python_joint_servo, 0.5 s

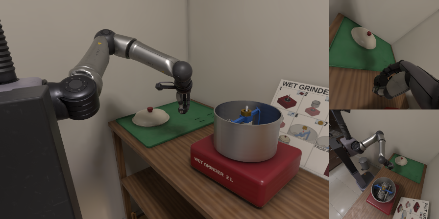R joints 118 18 -88 120 107 -82 -115, 223 -524 186, 0 1 -100, 89 -46 0, 30, tips 13 17 104, 17 59 105, 3 60 106, -11 52 102. Torso joints 820. Base. Camera -568 -209 532, 89 -27 -38, -31 -95 -6
arm.servo_j([2.060, 0.310, -1.533, 2.086, 1.863, -1.429, -2.015])
arm.gripper.move(0.030)
arm.move_thumb(0.013, 0.017, 0.104)
arm.move_index(0.017, 0.059, 0.105)
arm.move_middle(0.003, 0.060, 0.106)
arm.move_ring(-0.011, 0.052, 0.102)
torso.move(0.820)
base.move(0.000, 0.000, 0.000)

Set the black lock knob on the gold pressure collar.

arm.servo_j([2.127, 0.442, -1.864, 1.984, 1.759, -1.387, -1.600])
arm.gripper.move(0.015)
arm.move_thumb(0.013, 0.039, 0.098)
arm.move_index(0.017, 0.047, 0.102)
arm.move_middle(0.004, 0.051, 0.103)
arm.move_ring(-0.010, 0.051, 0.101)
